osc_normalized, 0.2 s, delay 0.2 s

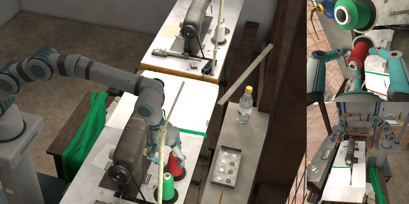R -16 -784 272, 8 -34 -94, 59 78 -23, 76, tips 0 -48 178, 41 24 178, -41 24 179. Camera -1024 -1015 1454, 72 22 -66, 31 -95 1

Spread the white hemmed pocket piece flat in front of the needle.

[0.018, 0.060, 0.187, 0.008, -0.013, -0.029, 0.43, 0.000, 0.037, 0.000, -0.037, -0.018, 0.004, 0.031, -0.019, 0.000]
